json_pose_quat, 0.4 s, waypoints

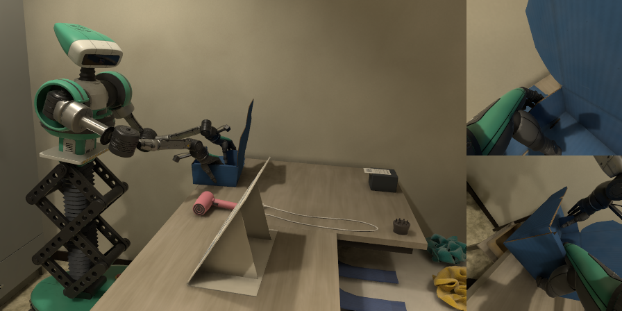R 563 123 831, 48 3 -88, -6 100 0, 15, tips 17 37 124, 21 59 127, 4 73 125, -12 63 122, -28 61 109. L 578 396 857, 33 4 -94, -26 -96 -13, 93, tips 15 7 124, 21 -100 126, 4 -100 126, -13 -100 122, -28 -98 106. Base. Camera 985 -1706 1462, -18 95 -27, 98 19 3
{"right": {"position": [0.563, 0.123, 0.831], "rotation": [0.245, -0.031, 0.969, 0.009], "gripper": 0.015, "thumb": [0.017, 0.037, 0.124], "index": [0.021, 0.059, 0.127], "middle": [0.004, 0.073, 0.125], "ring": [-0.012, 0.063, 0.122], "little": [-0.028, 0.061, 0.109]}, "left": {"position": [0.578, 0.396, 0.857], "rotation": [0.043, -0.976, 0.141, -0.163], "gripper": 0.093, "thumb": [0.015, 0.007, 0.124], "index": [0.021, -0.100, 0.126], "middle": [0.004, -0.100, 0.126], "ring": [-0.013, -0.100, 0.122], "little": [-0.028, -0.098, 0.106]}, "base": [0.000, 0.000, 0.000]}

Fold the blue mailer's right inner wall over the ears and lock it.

{"right": {"position": [0.565, 0.118, 0.809], "rotation": [0.250, -0.034, 0.968, 0.003], "gripper": 0.001, "thumb": [0.016, 0.041, 0.123], "index": [0.021, 0.051, 0.124], "middle": [0.004, 0.074, 0.125]}, "left": {"position": [0.579, 0.396, 0.856], "rotation": [0.043, -0.976, 0.141, -0.162], "gripper": 0.096, "thumb": [0.015, 0.012, 0.123], "index": [0.021, -0.105, 0.124], "middle": [0.004, -0.106, 0.125], "ring": [-0.013, -0.106, 0.122], "little": [-0.028, -0.103, 0.103]}}
